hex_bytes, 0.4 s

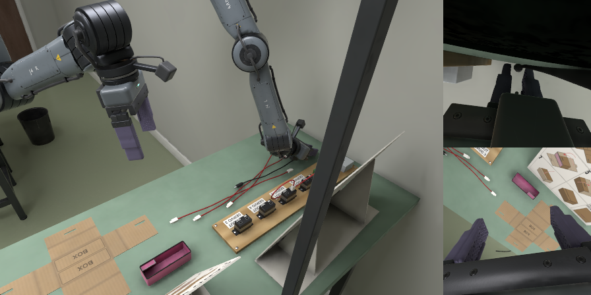R -150 337 480, 16 99 -5, -3 -5 -100, 94. L 359 688 916, 74 47 49, -55 0 83, 20. Base. Camera 708, 1 60 80, 100 -2 0

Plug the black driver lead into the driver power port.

800800800800800800000800800800800800800FFF800800800
